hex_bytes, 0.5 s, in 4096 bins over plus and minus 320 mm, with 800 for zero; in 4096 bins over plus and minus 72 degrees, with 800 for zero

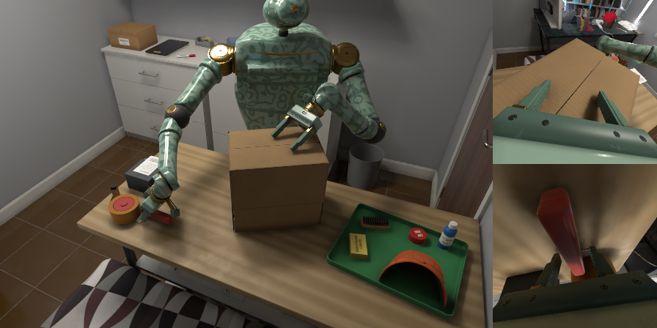R -371 897 925, -47 86 22, -44 -1 -90, 54. L 108 629 974, -71 52 -47, -56 0 83, 88. Base. Camera 919, -1 60 80, 100 2 0

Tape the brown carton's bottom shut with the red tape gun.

7FE8017FB800800800FFF800800800800800800337800800800
